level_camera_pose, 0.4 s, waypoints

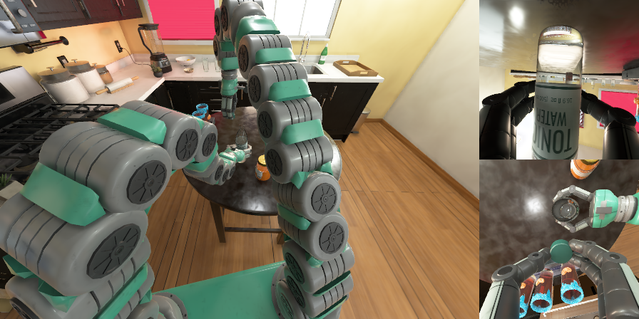R -37 342 636, 0 100 -1, -33 0 -94, 21, tips 0 -18 144, 12 21 146, -12 19 146. L 11 514 614, 33 34 88, -94 0 35, 40, tips 0 28 143, 12 -31 146, -12 -28 146. Camera 590, 0 70 72, 100 0 0
R491586409500600499467500406021t500500500i500500500m500500500 L503629403533534588406500535040t500500500i500500500m500500500

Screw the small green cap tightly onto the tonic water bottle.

R500588403500600500467500406006t500530484i500473488m500475489 L503628403533534588406500535025t500469487i500526491m500527491
